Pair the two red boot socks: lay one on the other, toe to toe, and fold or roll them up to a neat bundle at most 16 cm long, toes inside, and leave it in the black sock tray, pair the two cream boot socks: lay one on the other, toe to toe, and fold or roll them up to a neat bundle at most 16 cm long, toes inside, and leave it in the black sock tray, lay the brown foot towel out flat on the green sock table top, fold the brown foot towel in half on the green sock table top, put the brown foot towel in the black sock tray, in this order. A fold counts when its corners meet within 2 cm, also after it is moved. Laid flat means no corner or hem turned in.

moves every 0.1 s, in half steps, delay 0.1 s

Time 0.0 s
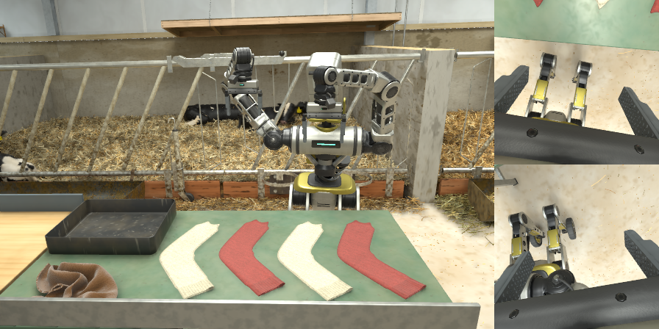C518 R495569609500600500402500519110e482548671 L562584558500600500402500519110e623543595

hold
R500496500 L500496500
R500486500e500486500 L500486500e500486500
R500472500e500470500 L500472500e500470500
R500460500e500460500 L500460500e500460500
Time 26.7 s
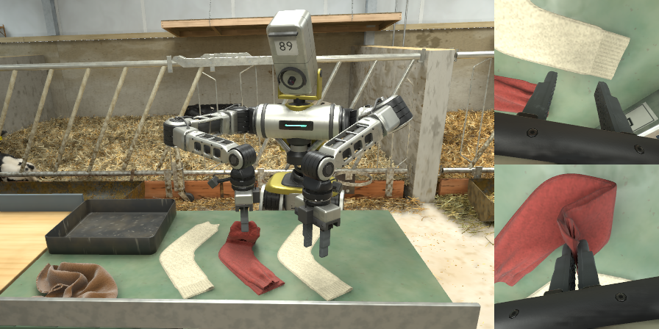C518 R495631489501600501494499600005e444569541 L540625454500600500553500415047e595550497

R492556461498482502500
R495544477498490502517
R497524492498496500500
R499504504498498500539
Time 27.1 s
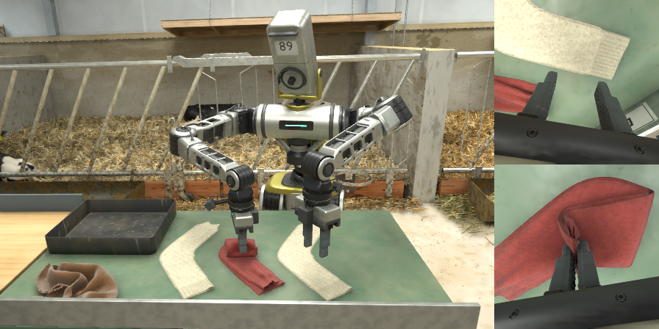C518 R494642482500600501484499599019e449575537 L540625454500600500553500415047e595550497

R499494508
R499492508
R501478506
R498460502e494474503 L500500500500500500503
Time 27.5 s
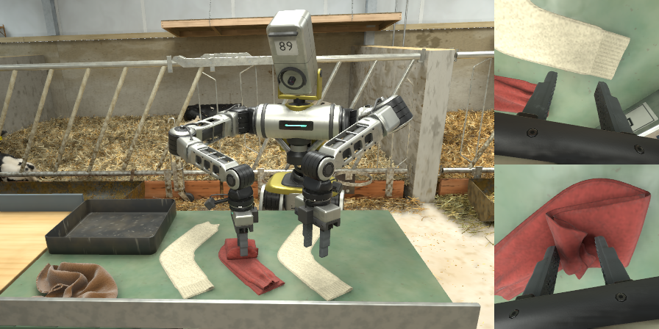C518 R494641483500600500483500599044e448575537 L540625454500600500553500415047e595550497

R492438503500496500500e493462505 L496500501
R481424507502490500513 L490502499500500502504
R450434516500478500500 L473506496501500506500
R421458524500464500517 L458510492501500508506
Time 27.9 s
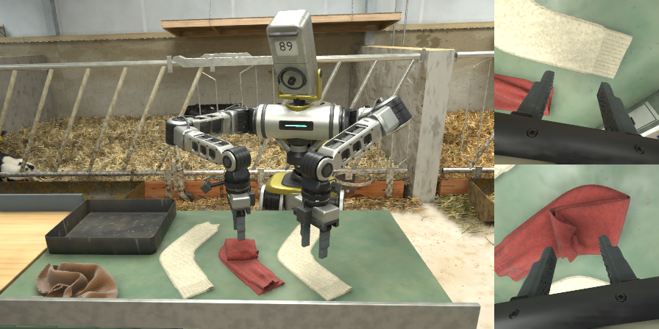C518 R491627484500600500478500597057e446568539 L538625454499600500553500415054e594550497

R403480530502456500500 L448512492501500508500
R399490531502454500513 L446512492499500508506
R399496531500452500500 L448512492499500510500
R399498531500452500512 L448512492501502510505
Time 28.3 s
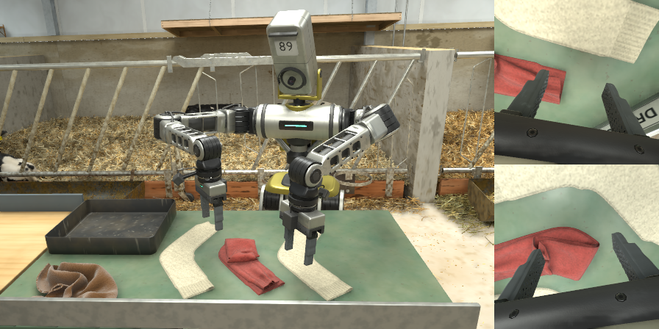C518 R470622491500600500448500585082e434566551 L528628452493600500552504415066e587555496

R399498531500452500500 L448512490501502510500
R399496529500454500511 L446512492499500510505
R405496528500456500500 L450510491499500510500
R415498527500458502505e479494548 L454510493499500508500
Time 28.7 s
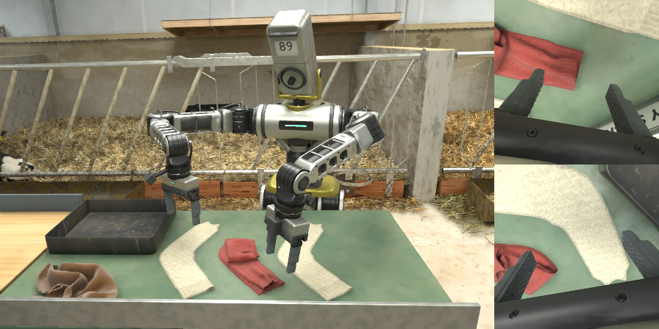C518 R449622497501600500422501563105e425567564 L516630450485599501551509415076e578561497

R432498520500468502500 L465508493499500506500
R454498515500478500500 L477506495501500504500
R477498507 L490502498
L496502501500500502503
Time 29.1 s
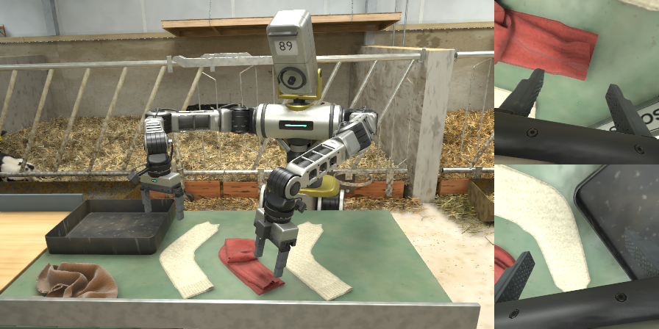C518 R436621502501600500411501545110e421566572 L510632449482598502551511415076e570567499

R500500500500500502500
hold
hold
hold
L500518500500500500489
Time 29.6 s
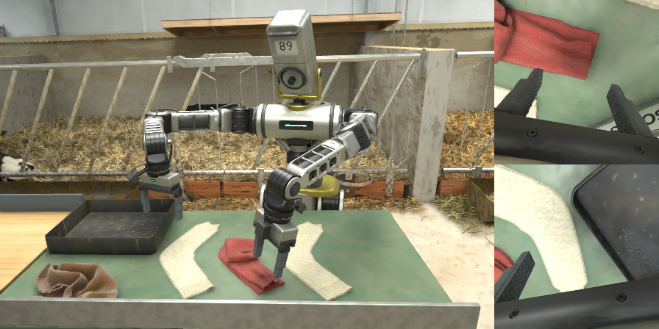C518 R435621502500600500410500544110e421566573 L509632449481598502551511415079e570567499

L498536502500500500476
L497554505
L498560502
L500552502
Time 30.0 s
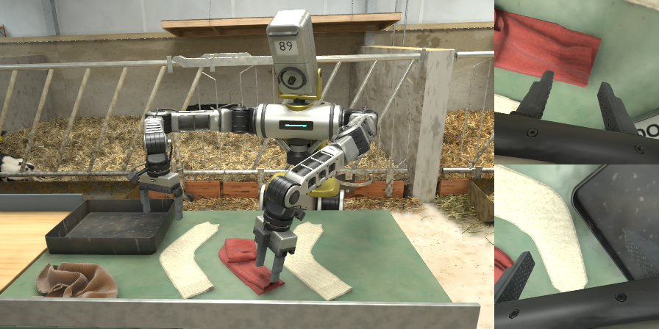C518 R436621502500600500410500545110e421566572 L509638449481598502551511415055e569571499

L500536502500500500488
L497516505
L493506509504500501490
L492502511507500503500
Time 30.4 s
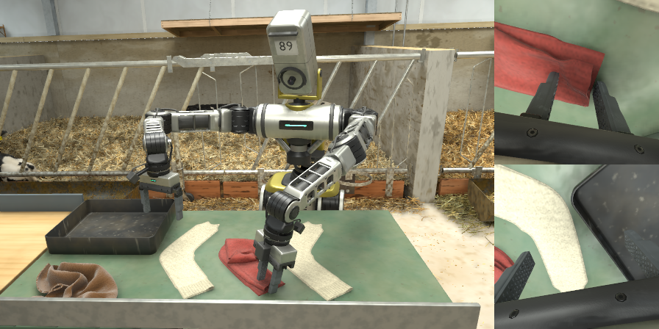C518 R436621502500600500410500545110e421566572 L509646450481598502551511415043e568576500

L494502511507500505490
L492502513511500506500
L494502511513500508490
L492504513509500505490
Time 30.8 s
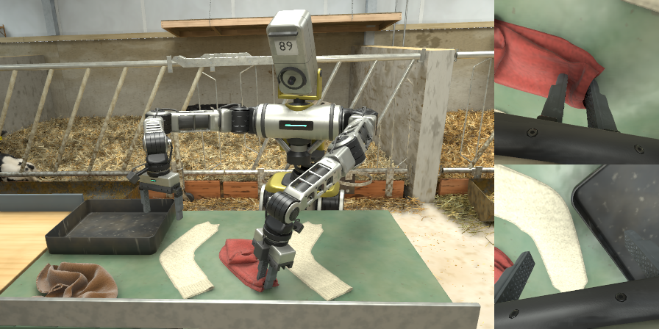C518 R436621502500600500410500545110e421566572 L508646452478597507551518416023e567577501

L496504511502500502493
L496504511500500500493
L497506505500500500500
hold
